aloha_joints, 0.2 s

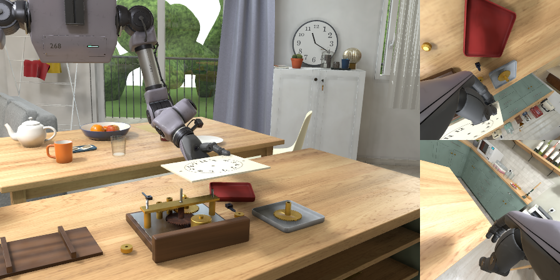R joints 15 34 98 6 -88 48, 515 -530 1014, 0 0 -100, 66 -75 0, 40, tips 15 19 124, 23 74 125, 5 74 125, -11 40 66, -27 38 59. L joints 11 10 96 155 50 38, 626 349 998, 86 46 22, -19 -11 97, 0, tips 15 -40 124, 21 -52 125, 5 -53 125, -11 -52 121, -29 -52 108. Torso joints 537. Base. Camera 1626 -61 1301, -91 33 -23, 33 94 2
[0.185, 0.182, 1.681, 2.697, 0.875, 0.664, 0.00, 0.015, -0.040, 0.124, 0.021, -0.052, 0.125, 0.005, -0.053, 0.125, -0.011, -0.052, 0.121, -0.029, -0.052, 0.108, 0.265, 0.586, 1.707, 0.110, -1.527, 0.842, 0.42, 0.015, 0.019, 0.124, 0.023, 0.074, 0.125, 0.005, 0.074, 0.125, -0.011, 0.040, 0.066, -0.027, 0.038, 0.059, 0.537, 0.000, 0.000, 0.000]

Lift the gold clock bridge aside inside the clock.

[0.185, 0.185, 1.681, 2.700, 0.872, 0.669, 0.00, 0.027, -0.091, 0.084, 0.018, -0.022, 0.106, 0.005, -0.039, 0.117, -0.010, -0.044, 0.117, -0.032, -0.051, 0.108, 0.266, 0.582, 1.707, 0.107, -1.528, 0.840, 0.41, 0.015, 0.020, 0.124, 0.023, 0.074, 0.125, 0.005, 0.073, 0.125, -0.012, 0.041, 0.065, -0.027, 0.038, 0.059, 0.537, 0.000, 0.001, 0.009]
